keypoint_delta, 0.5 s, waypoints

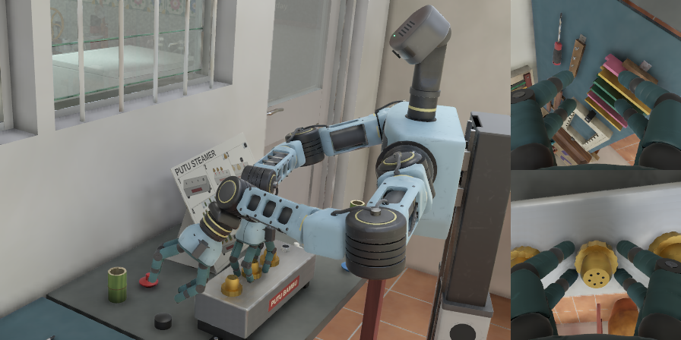R 40 708 1294, 0 100 0, 59 0 81, 44, tips 18 -30 131, 19 30 131, -19 30 131, -19 -30 131. L -125 620 1061, -57 82 -7, 82 56 -11, 46, tips 19 31 131, 19 -32 131, -19 -31 131, -19 31 131. Base. Camera 826, 2 33 94, 100 -7 0

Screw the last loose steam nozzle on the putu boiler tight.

R499500500573500502431500498t500500500i500500500m500500500r500499500 L500500500496498500504503499t500501500i500501500m500500500r500501500 B500500500
